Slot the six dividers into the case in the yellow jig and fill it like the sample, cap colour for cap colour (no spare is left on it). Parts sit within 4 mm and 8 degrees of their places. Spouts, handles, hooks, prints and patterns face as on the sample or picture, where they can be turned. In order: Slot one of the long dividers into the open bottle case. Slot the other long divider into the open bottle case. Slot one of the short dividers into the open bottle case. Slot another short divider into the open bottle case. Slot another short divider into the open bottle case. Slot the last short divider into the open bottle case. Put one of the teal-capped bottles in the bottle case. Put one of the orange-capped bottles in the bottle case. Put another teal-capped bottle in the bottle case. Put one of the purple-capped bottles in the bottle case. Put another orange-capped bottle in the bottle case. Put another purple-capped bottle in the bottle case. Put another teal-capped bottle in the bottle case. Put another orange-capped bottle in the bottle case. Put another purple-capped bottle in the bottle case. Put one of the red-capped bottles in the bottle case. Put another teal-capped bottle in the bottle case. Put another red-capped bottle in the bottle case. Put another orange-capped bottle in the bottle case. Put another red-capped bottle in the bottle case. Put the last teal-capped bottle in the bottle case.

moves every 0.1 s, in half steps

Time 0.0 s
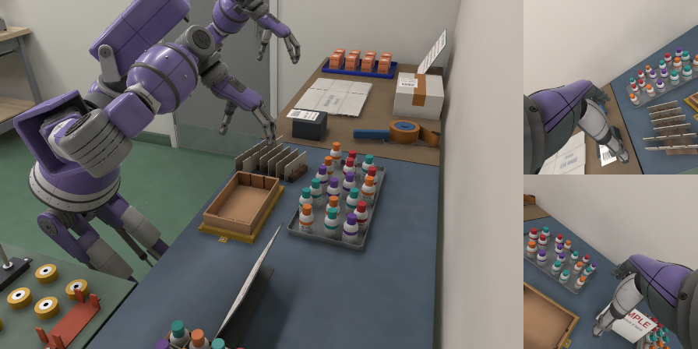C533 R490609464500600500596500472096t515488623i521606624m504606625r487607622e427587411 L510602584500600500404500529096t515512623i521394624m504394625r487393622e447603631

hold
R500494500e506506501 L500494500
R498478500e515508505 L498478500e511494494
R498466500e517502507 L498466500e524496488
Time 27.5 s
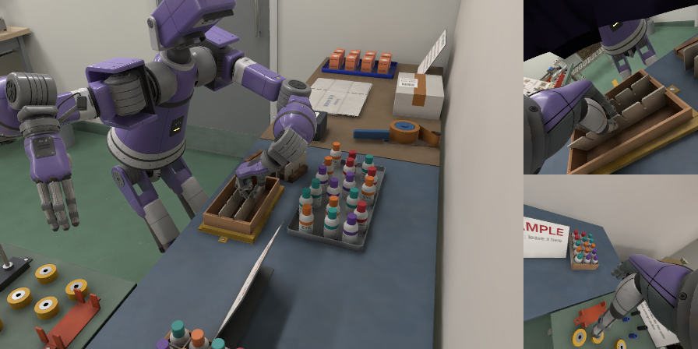C533 R407619411500600500541500409096t515488623i521606624m504606625r487607622e342605471 L489673494493600502594507466001t515462624i523446625m506446625r490457556e522624553

Lt500502500i500497500m500497500
L500500500t500503500i500497500m500497500
L500486500t500508500i500491500m500491500r500501504
L501472504i500491500m500491500r500501505
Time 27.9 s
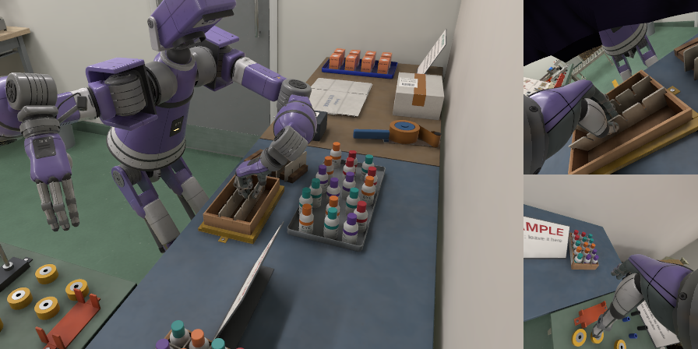C533 R407619411500600500541500409096t515488623i521606624m504606625r487607622e342606471 L489671494493600502594507466012t515467624i523440625m506440625r490458558e522623553

L507458527t500506500r500501505
L515452556500502500500r500501505
L521462582500508500500r500501505e543482570
L524478599500514497500i500499500e543486582
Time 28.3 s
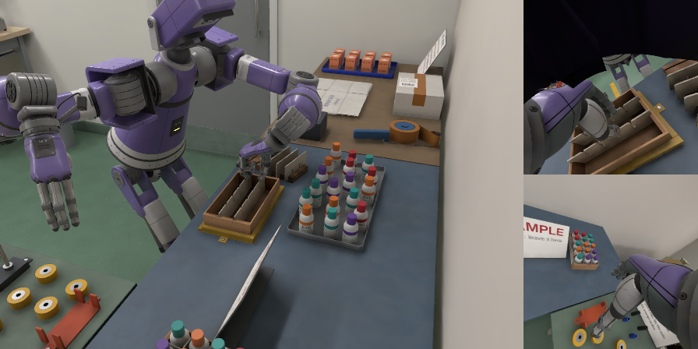C533 R407619411500600500541500409096t515488623i521606624m504606625r487607622e342605471 L492663507494600501593506463021t515471624i523435625m506435625r490459564e529620562

L524490604500516497500e536496586
L527494607501518496500e531496589
L528494609499520496500r500500501e525494589
L527496607499520496500e519494589
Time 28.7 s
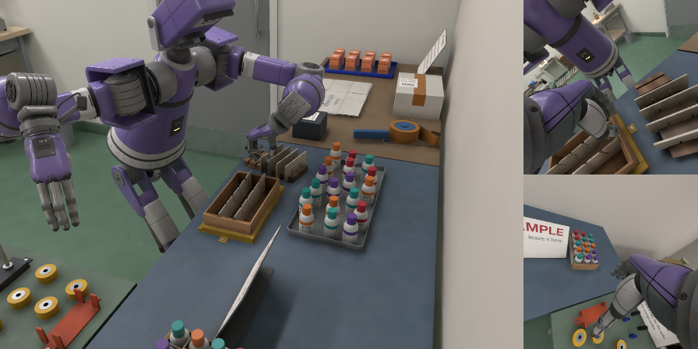C533 R407620411500600500541500409096t515488623i521606624m504606625r487607622e342605472 L498661530498600500587502451022t515472624i523435625m506435625r490459566e536619581

L525496609500518497500e514492592
L525496606500518497500
L525504600500514497500
L522512589501508499500
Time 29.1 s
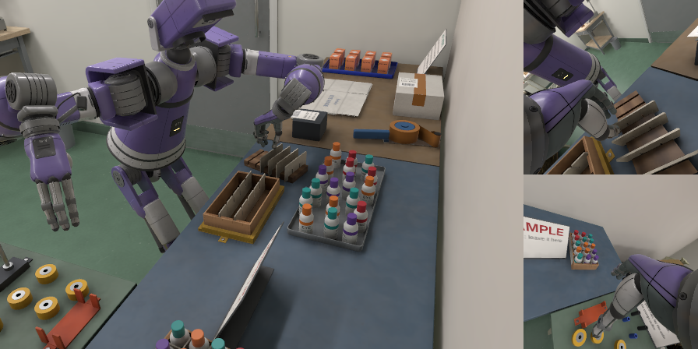C533 R407619411500600500541500409096t515488623i521606624m504606625r487607622e342606471 L503661551500600499581499442022t515472624i523435625m506435625r490459566e538617602

L515522556
L507526524
L501520504
hold
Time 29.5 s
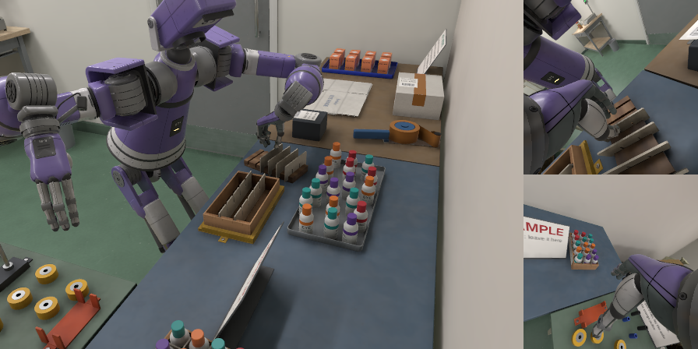C533 R407620411500600500541500409096t515488623i521606624m504606625r487607622e342606471 L505666556500600500581500441022t515472624i523435625m506435625r490459566e536619609

hold
hold
L500510500t500495500i500505500m500505500
L500522500
L500528500t500495500i500505500m500505500
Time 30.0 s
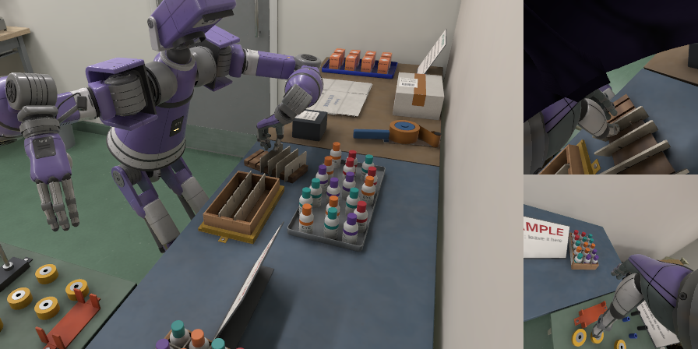C533 R407620411500600500541500409096t515488623i521606624m504606625r487607622e342606471 L505669556500600500581500441014t515468624i523439625m506439625r490459566e536620609

L500526500t500496500i500505500m500505500e499506499
L500520500t500496500i500505500m500505500e500502500
L500514500t500496500i500505500m500505500
Lt500496500i500506500m500505500
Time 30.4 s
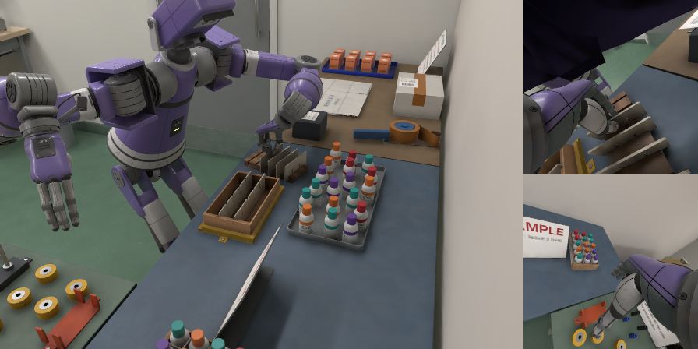C533 R407620411500600500541500409096t515488623i521606624m504606625r487607622e342606471 L505672556500600500581500441004t515463624i523444626m506445625r490459566e536621609

L500502500t500496500i500506500m500505500
Lt500495500m500504500
Lt500497499i500502499m500501499
Lt501491497i499503498m499503498r500500498
